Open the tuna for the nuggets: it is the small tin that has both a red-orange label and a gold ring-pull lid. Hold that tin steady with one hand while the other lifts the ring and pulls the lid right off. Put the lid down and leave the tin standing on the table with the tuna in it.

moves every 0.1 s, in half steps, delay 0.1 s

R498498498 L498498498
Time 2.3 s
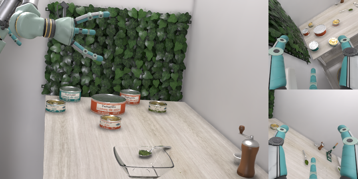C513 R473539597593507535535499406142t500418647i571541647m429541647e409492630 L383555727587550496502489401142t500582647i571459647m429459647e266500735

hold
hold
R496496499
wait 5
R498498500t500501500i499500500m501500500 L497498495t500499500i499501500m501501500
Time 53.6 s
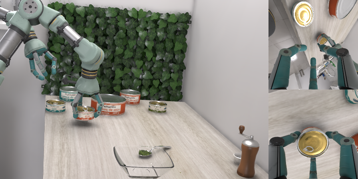C513 R461621651493599512555493583077t500453647i539523646m460523646e404528653 L419591672552580471577470556043t500530646i525485646m474485647e323534716

R455498520500458500500e474502530
R455498518500458502500e474504530
R457500518500458502500e475506532
R457500520500458500500e473506533
R459502519500458500500e473508533
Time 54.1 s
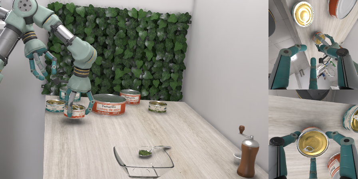C513 R451622655489599509524493597077t500453647i539523646m460523646e397528659 L419591672552580471577470556043t500530646i525485646m474485647e323534716

R457502520500460500500e470508531
R446508523500470500500
R437514529500480500500
R444518523e466500520
R460518515e485500507
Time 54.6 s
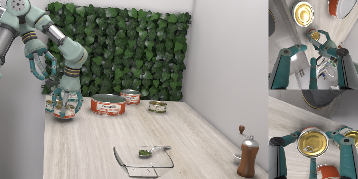C513 R440625661488599506500494600077t500453647i539523646m460523646e388529666 L419591672552580471577470556043t500530646i525485646m474485647e323534716

R481516506
R492512502
hold
hold
hold
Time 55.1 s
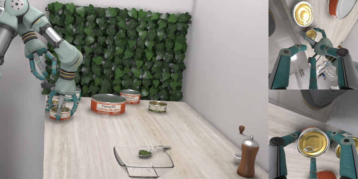C513 R436628662488599506499494600077t500453647i539523646m460523646e386529667 L419591672552580471577470556043t500530646i525485646m474485647e323534716

Rt500509499i489493498m511494498
R498496500502500502500t500501500i500500501m501500500
R498490500504500507500t500498500i501501500m499501500
R500484498507500513500t500497500i502501500m498501500e527500486 L498498498t500504500i504497501m496498500
R501478496510500518500t500496500i502501500m497501500e538502485 L502506498500500502500t500513500i512493501m489494500
R503474495513500522500t500499500i500500499m499500500e542506486 L507518494503500503500t500520500i518490500m482490500
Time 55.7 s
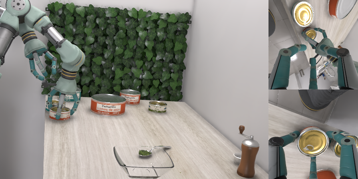C513 R436626662482598509500491600082t500450647i542524647m458524646e388529665 L419591672552580471577470556048t500532647i527484647m472484647e323534716

R503470497513500522500t500496500i506503500m495503500e540504485 L514538489506500509500t500517500i516491500m485491500
R505470497510500516500i505503500e531504485 L519550485507500511500
R502478498506500509500 L514538489504500509500e540530497
L505518495e528534522
R496494501500500502500 Le519538541
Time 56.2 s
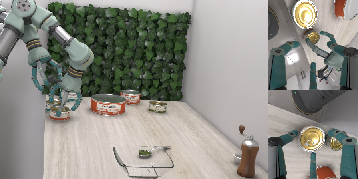C513 R437621662470594516501483599092t500445647i547527647m453527646e395529662 L422600670547584473579473555087t500551647i545474647m456474647e330537713

Le520542543
Le522546542
Le523550540
Le525552537
L497498503m499500500
